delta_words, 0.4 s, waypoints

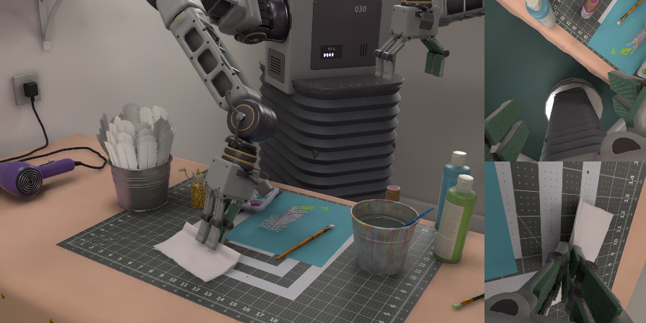R -57 507 949, -33 90 -28, -68 -43 -59, 3. L 359 255 1207, 0 100 0, -95 0 -32, 112. Camera 534, 0 35 94, 100 0 0

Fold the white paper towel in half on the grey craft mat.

R up 9 away 1 tipaway 0 open 25 L left 1 tipaway 0
